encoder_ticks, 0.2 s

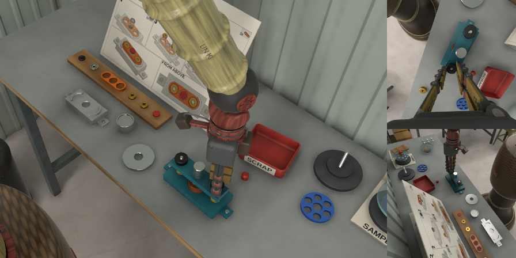R joints 3 13 39 101 0 28 44, 517 -27 90, 0 0 -100, 74 68 0, 27. Torso joints 260. Camera 176 -401 867, 37 52 -77, 84 -54 4
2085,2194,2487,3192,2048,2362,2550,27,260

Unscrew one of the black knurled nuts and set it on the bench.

2085,2192,2489,3194,2048,2361,2237,18,260
